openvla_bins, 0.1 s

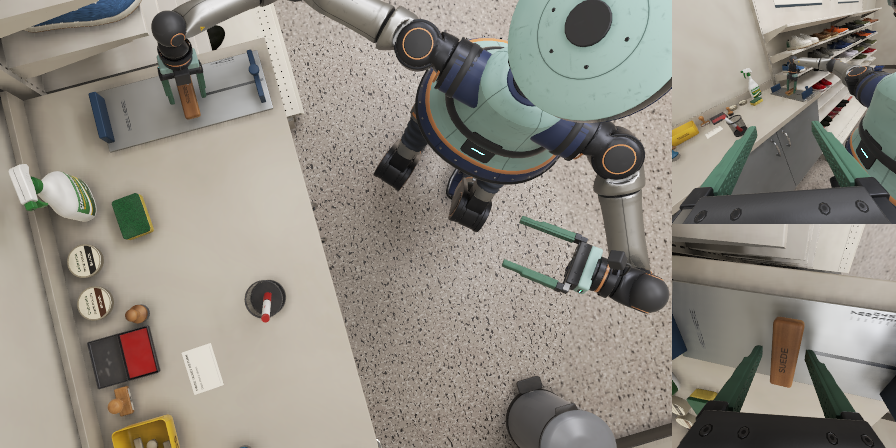R -348 -301 1287, -10 35 93, 94 -26 20, 62. L 337 35 1017, -89 -37 28, 44 -87 23, 80. Camera 1289, 1 -9 -100

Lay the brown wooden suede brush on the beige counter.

128 128 128 128 128 128 70 128 128 128 128 128 128 255
